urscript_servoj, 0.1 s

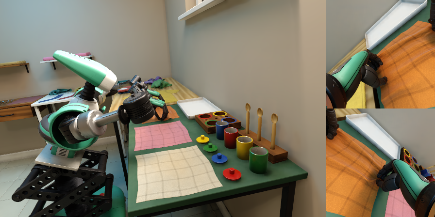R joints 133 26 -90 119 66 -93 94, 530 17 795, 5 0 -100, 100 -4 5, 6, tips 15 38 124, 21 58 125, 4 59 125, -12 54 122, -28 56 109. L joints 115 75 -70 133 68 -80 56, 543 215 796, 5 0 -100, -100 5 -5, 42, tips 15 -19 124, 21 -75 126, 4 -76 125, -12 -75 122, -28 -78 109. Torso joints 30. Base. Camera 376 -1005 1189, 16 94 -31, 97 -20 -11
servoj([2.3279, 0.4576, -1.5637, 2.0814, 1.1542, -1.6209, 1.6489]) # right
rq_move(239) # right
set_thumb([0.015, 0.038, 0.124]) # right
set_index([0.021, 0.058, 0.125]) # right
set_middle([0.004, 0.059, 0.125]) # right
set_ring([-0.012, 0.054, 0.122]) # right
set_little([-0.028, 0.056, 0.109]) # right
servoj([1.9989, 1.3072, -1.2293, 2.3299, 1.1812, -1.3955, 0.9813]) # left
rq_move(145) # left
set_thumb([0.015, -0.019, 0.124]) # left
set_index([0.021, -0.075, 0.126]) # left
set_middle([0.004, -0.076, 0.125]) # left
set_ring([-0.012, -0.075, 0.122]) # left
set_little([-0.028, -0.078, 0.109]) # left
set_torso([0.030])
set_base([0.000, 0.000, 0.0000])

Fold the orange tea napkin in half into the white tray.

servoj([2.3271, 0.4565, -1.5653, 2.0798, 1.1525, -1.6198, 1.6485]) # right
rq_move(238) # right
set_thumb([0.015, 0.037, 0.124]) # right
set_index([0.021, 0.057, 0.125]) # right
servoj([1.9913, 1.3087, -1.2346, 2.3317, 1.1713, -1.3886, 0.9834]) # left
rq_move(143) # left
set_thumb([0.015, -0.018, 0.124]) # left
set_index([0.021, -0.076, 0.125]) # left
set_little([-0.028, -0.077, 0.109]) # left
